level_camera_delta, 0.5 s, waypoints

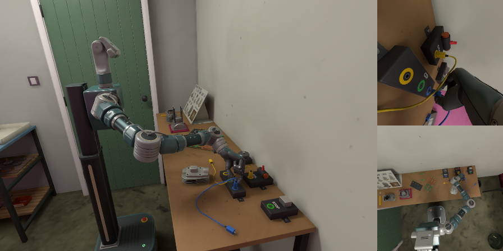R 173 518 716, -13 63 -76, 99 6 -11, 2, tips 13 34 124, 16 59 126, 6 45 64, -10 42 57, -22 42 52. Base. Camera 581, -2 35 94, 100 5 0

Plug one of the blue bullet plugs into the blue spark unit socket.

R498506500500500501498t503516495i503482493m500500499r500501499l500500500 B500500500
